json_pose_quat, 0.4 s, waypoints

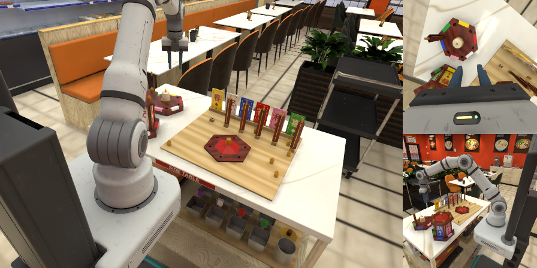R 641 228 1134, 1 0 -100, 55 -83 0, 34. Base. Camera -255 -366 1528, 73 36 -58, 48 -88 6
{"arm": {"position": [0.641, 0.228, 1.134], "rotation": [0.000, 0.957, 0.289, 0.004], "gripper": 0.034}, "base": [0.000, 0.000, 0.000]}

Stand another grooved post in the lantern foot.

{"arm": {"position": [0.641, 0.094, 1.116], "rotation": [0.000, 0.870, 0.494, 0.001]}}
